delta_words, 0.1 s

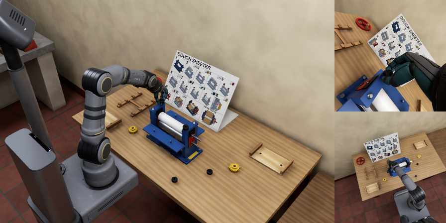R -64 1009 1312, -1 100 0, 55 1 83, 18, tips 13 23 104, 18 53 105, 3 56 105. Base. Camera 2015, -2 64 77, 100 3 0

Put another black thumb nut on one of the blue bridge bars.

R right 1 down 1 away 1 cw 22 close 15t500513496i500494498m500494498 B500500500
